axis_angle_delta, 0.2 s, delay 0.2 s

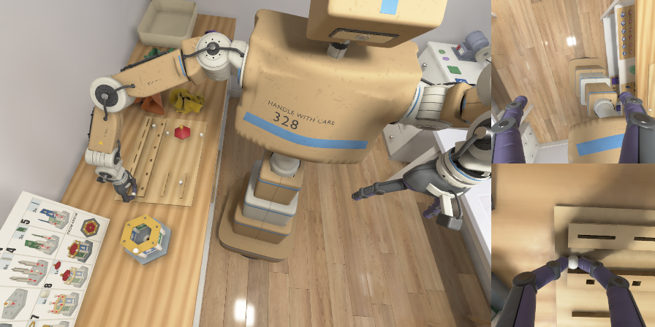R 265 -582 25, 0 0 -100, -98 -18 0, 10, tips 0 -14 146, 0 13 147. L 294 183 533, 0 0 -100, 0 -100 0, 126, tips 0 75 146, 0 -74 147. Base. Camera 541 -114 972, -50 -5 -86, -23 97 8

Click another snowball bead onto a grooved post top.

right position: 0.7 2.2 5.1; gripper: 0.0; thumb: 0.0 1.3 -0.6; index: 0.0 -1.9 -0.9
left position: 0.0 0.0 0.0
base: 0.0 0.0 0.0
